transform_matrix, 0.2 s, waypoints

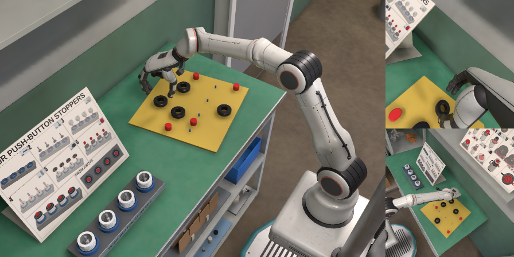R 800 -40 91, 2 1 -100, 96 27 2, 69, tips 21 21 177, 34 111 178, 9 112 178, -14 57 94, -30 56 84. Base. Camera 15 884 1201, 38 -56 -74, -83 -56 0
matrix: -0.274 0.962 0.017 0.800 0.962 0.274 0.010 -0.040 0.005 0.019 -1.000 0.091; gripper: 0.069; thumb: 0.021 0.021 0.177; index: 0.034 0.111 0.178; middle: 0.009 0.112 0.178; ring: -0.014 0.057 0.094; little: -0.030 0.056 0.084
base: 0.000 0.000 0.000

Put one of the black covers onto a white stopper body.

matrix: -0.271 0.962 0.030 0.808 0.962 0.271 0.010 -0.055 0.001 0.032 -0.999 0.069; index: 0.034 0.112 0.178; ring: -0.014 0.057 0.093
